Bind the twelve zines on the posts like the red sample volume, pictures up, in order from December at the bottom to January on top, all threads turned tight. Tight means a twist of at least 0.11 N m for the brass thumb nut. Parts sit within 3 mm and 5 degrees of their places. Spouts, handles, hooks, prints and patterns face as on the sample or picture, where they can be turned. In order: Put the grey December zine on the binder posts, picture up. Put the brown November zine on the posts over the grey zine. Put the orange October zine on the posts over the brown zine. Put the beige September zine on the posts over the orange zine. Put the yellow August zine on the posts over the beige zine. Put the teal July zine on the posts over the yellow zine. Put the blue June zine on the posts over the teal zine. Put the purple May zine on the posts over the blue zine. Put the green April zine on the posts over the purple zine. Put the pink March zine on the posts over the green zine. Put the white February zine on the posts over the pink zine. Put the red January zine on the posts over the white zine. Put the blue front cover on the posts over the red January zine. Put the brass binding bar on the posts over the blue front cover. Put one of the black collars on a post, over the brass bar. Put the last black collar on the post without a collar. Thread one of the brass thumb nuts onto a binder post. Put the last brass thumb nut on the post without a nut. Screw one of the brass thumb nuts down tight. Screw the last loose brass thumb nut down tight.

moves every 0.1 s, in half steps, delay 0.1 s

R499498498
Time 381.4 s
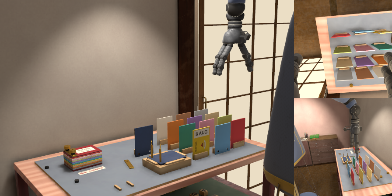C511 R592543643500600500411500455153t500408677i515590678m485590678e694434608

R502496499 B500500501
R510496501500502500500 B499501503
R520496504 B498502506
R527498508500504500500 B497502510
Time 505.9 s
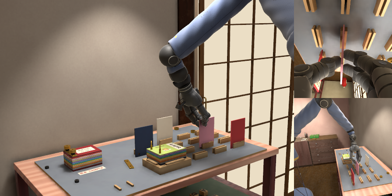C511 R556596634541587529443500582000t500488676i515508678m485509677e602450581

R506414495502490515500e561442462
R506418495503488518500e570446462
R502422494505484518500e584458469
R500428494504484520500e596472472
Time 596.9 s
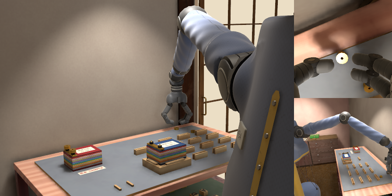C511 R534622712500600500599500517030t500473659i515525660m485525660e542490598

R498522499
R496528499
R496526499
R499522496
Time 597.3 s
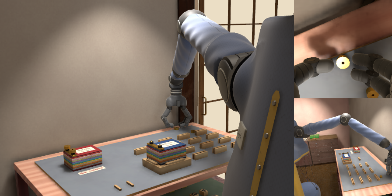C511 R533628712500600500599500517030t500473659i515525660m485525660e542494599

R501516496
R503506497
Rt500501500
hold
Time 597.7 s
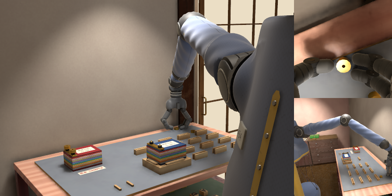C511 R533630712500600500599500517030t500473658i515525660m485525660e542495599

hold
R501500498i500501501m500500501
R501496498t500505500i500497501m500496501
Rt500505500i500496500
Ri500495500m500495500
Rt500503500i500495500m500495500
Rt500503500i500495500m500495500
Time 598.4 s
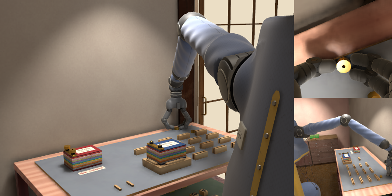C511 R533630712500600500599500517021t500478659i515521660m485521660e542495599

R501496496i500495500m500495500
Rt500498500i500495500m500499500
Rt500500499i500500499m500499499
Rt500503498i500499499m500497498
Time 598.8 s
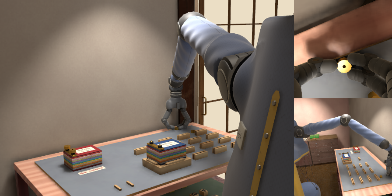C511 R533630712500600500599500517017t500478659i515516660m485518660e542495599

Rt500506497i500499498m500496498
Rt500504498m500497499
Rt500504499i500497499m500496499
hold
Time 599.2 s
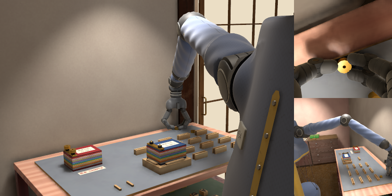C511 R533630712500600500599500517015t500480657i515517659m485518660e542495599

R501494498
R501490498t500503499
R503484497
R502480494
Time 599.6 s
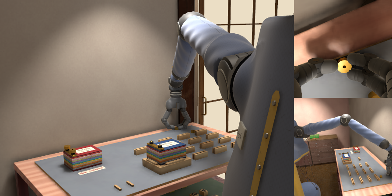C511 R533629712500600500599500517015t500480658i515516660m485518660e542494599

R497480480500498500500
R493480460500492500500m500495498
R487476431500484500500
R481472409500478500500t500504498
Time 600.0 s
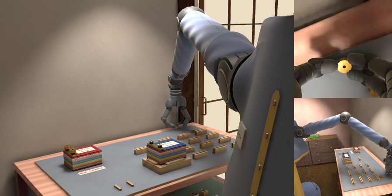C511 R532626707500600500598500521015t500480658i515516660m485518660e539484595

R476468397500474500500i500496498m500495497
R477468395500470500500
R478470393498468501500m500494497
R478470393498466501500
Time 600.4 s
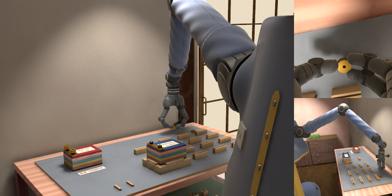C511 R527620686500600501592499540014t500480658i515516660m485518660e528464585

R478470393498464499500
R478468393498462499500
R478468393498462499500
R480468394498460501500
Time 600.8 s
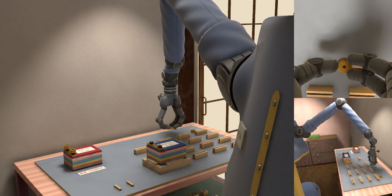C511 R521614663500600501578499562014t500480658i515516660m485517660e516450572

R478470393498460501500
R480470394498460499500
R478470393498460499500
R478470393498460499500
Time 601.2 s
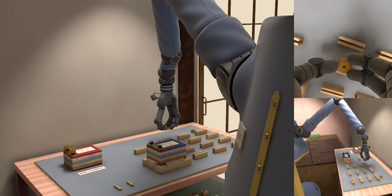C511 R516609641500600502557499582014t500480658i515516660m485517660e505439558

R478470393498462501500
R480470398496464501500
R485476423498474499500
R492484450498482499500e494486479
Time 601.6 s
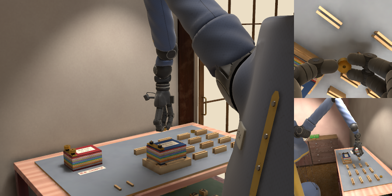C511 R511603620500600501533499594014t500480658i515516660m485517660e497431544

R494490465498488499500e528480498
R495490467498490499500e572466511
R494486465498490501500e597462518
R492486462499488502500e599468519
